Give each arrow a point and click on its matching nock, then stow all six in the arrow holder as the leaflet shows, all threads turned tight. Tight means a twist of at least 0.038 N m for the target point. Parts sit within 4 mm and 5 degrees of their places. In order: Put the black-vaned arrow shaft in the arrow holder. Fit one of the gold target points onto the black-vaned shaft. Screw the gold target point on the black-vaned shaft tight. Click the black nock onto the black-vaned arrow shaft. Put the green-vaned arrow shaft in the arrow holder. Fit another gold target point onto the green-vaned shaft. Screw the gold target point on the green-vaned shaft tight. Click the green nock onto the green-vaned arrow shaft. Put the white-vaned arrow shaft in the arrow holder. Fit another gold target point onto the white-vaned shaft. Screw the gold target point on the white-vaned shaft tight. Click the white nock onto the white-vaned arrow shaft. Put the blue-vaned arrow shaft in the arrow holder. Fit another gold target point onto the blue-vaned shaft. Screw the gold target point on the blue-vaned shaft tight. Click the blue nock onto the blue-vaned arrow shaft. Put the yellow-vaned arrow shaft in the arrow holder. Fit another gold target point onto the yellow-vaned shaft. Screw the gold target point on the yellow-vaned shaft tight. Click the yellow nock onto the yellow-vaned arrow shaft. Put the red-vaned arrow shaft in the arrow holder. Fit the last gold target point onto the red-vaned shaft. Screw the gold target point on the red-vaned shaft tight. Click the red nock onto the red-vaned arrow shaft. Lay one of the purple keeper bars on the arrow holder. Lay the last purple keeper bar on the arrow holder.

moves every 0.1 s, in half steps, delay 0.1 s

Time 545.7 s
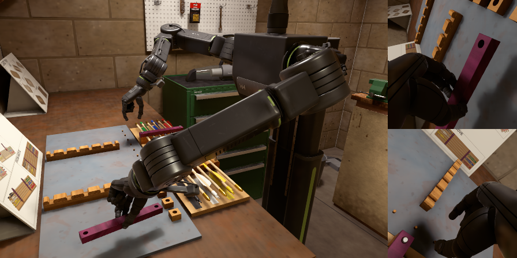C522 R445584492500600500410500456020t512516605i512563606m505536562r492533555l482533550e476517575 L467595367463591482543499410019t514474604i520440604m505445605r492467551l483467546e556524371

L555478606t498488496i500504500m500510496r500500498e560476483
L558490611t498487496m500511496r500499498e552486486
L560494615t499486495i499504499m500512495l500499499e548498487
L561496617e537498491
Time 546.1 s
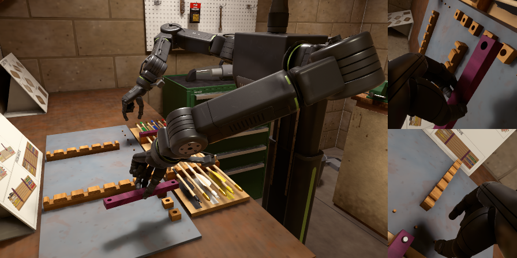C522 R445585493500600500410500456020t512516605i512563606m505536562r492533555l482533550e476517575 L474590381463591482543499410018t514474604i520442605m505445605r492467549l482466544e567518368

L561496617e526496495
L559498617t499486496r499499499e518498497
L559496617502500500500e510506498
L559498617e509522494
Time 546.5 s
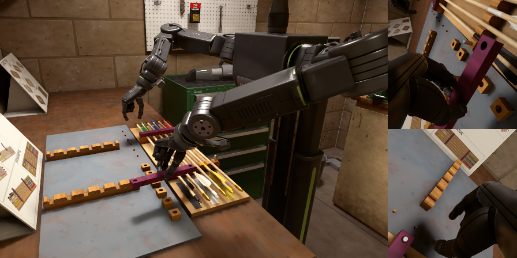C522 R445585493500600500410500456020t512516605i512563606m505536562r492533555l482533550e476517575 L484589400463591482543499410018t513474604i519443604m506445605r492466548l482465543e572517367

L561498617e509544492
L560498615e503562493
Re500498498 L558500611e493572497
Re500496498 L545512589500498502500e490578500
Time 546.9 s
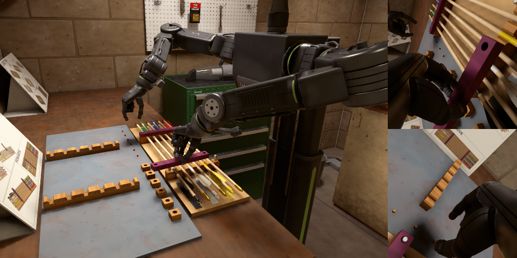C522 R445585493500600500410500456020t512516605i512563606m505536562r492533555l482533550e476516575 L495589422464591482543499410018t513474604i519443604m506445605r491465547l482465543e574522366

L533526565t498488496i501501500m499511496r500499499e493584503
L519524537t498486496m499512496e497564505
Lt498491497i501500500m500510497
Lm500510496r500499500
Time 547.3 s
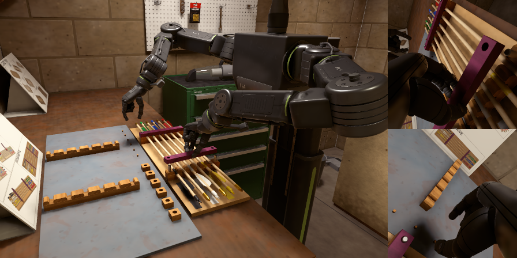C522 R445585493500600500410500456020t512516605i512563606m505536562r492533555l482533550e476516575 L501592434463591481544499410018t513474604i520442605m505445606r491464547l482465543e573535366

hold
Li499501500
L502500500t498494498i499498500m500507497
L504500499502502500500
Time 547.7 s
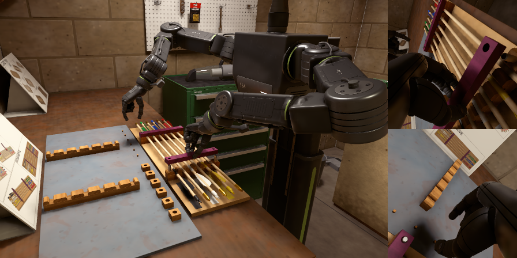C522 R445585493500600500410500456020t512516605i512563606m505536562r492533555l482533550e476516574 L501593435463591482544499410019t513475604i520442605m505445605r492464547l482465543e573537366

L503502495504508497500r500500501
L505502493504512497500l500500501e510500498
L505502493504514497500
L505500495504512497500
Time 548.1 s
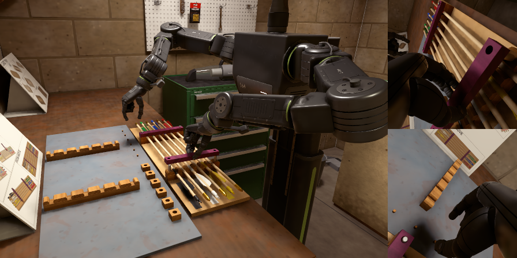C522 R445585493500600500410500456020t512516605i512563606m505536562r492533555l482533550e476516574 L501593434464592484541500409020t512476604i519440605m506446605r492464548l482465543e574536366

hold
hold
hold
Lt500493499
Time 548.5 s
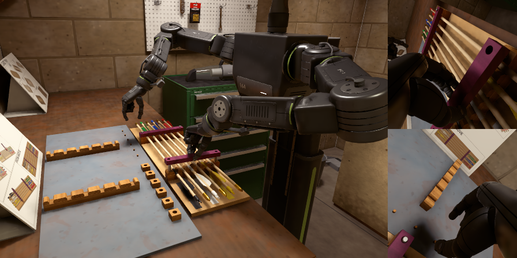C522 R445585493500600500410500456020t512516605i512563606m505536562r492533555l482533550e476516574 L502593434464592487536501407020t512476604i519440605m506446605r492464548l482465544e575536366

hold
hold
L502498502502496500500
L502496502504490497500
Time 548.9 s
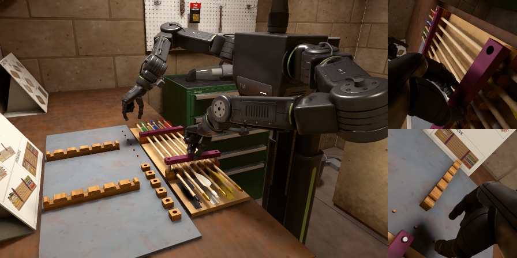C522 R445585493500600500410500456020t512516605i512563606m505536562r492533555l482533550e476516574 L502593434464592487536501407021t512476605i519440605m506446605r492464548l482465544e575536366

hold
hold
hold
hold
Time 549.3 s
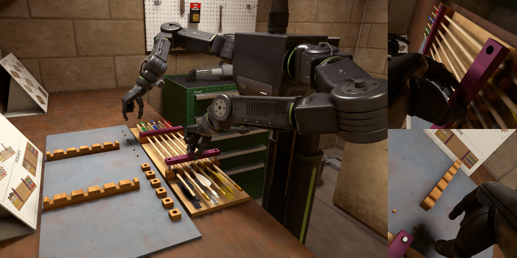C522 R445585493500600500410500456020t512516605i512563606m505536562r492533555l482533550e476516574 L502593434466593487540502408021t512476605i519440605m506446605r492464548l482465544e575536366

L502504500498500498500
L502508502497500496500
L502514502497500496500
L502518502t501492498
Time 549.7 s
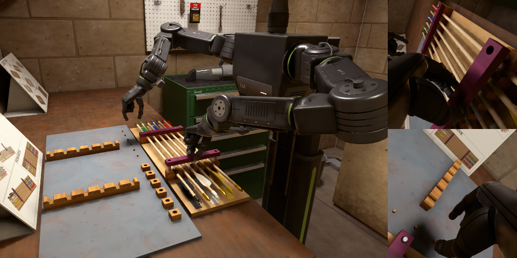C522 R445585493500600500410500456020t512516605i512563606m505536562r492533555l482533550e476516574 L502594434467593487540501408021t512476605i519440605m506446605r492464548l482465544e574537366

L502522502
L502522502
L502516500
hold
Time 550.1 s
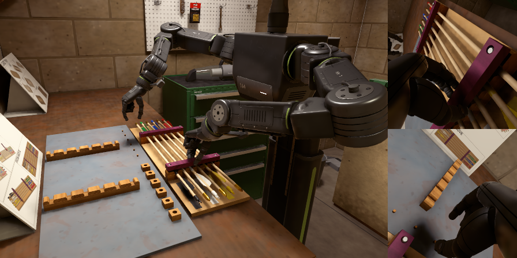C522 R445585493500600500410500456020t512516605i512563606m505536562r492533555l482533550e476516574 L502598434468594486540500408020t513476605i519440605m506446605r492464548l482465544e574538366

hold
hold
L502500502t500495498m499505498
Lt500498500m500502500
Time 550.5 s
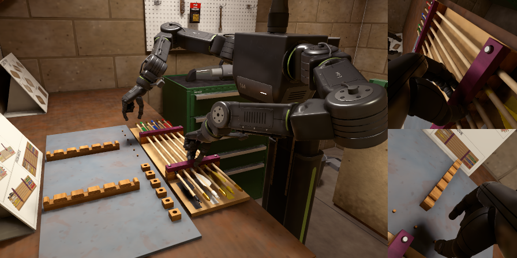C522 R445585493500600500410500456020t512516605i512563606m505536562r492533555l482533550e476516574 L502598434468594486540500408020t513476605i519440605m506446605r492464548l482465544e574539366

Lt500501500m500499500
Lt500501500i500498500
Lt500502500i500497500m500498500
Lt500502500i500497500m500498500
Lt500506500i500495500m500493500r500501501l500500501
